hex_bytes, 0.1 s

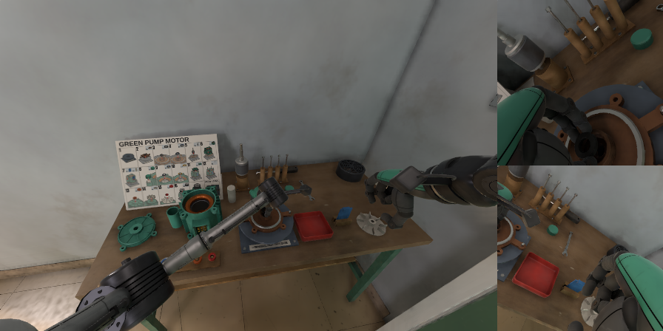R 277 317 260, 0 100 0, -4 0 100, 18, tips 17 24 107, 17 70 108, 6 44 74, -10 41 66, -22 39 59. L 59 525 441, 0 100 1, 16 1 -99, 23, tips 14 -27 124, 25 -65 125, 6 -64 126, -10 -43 56, -22 -42 51. Base. Camera 632, 0 59 80, 100 1 0

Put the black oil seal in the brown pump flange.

800800800800800800CE18008008008008008008008008008008008008008008008007FB824800800800EA6800800800800800800800800800800800800800800800800800800
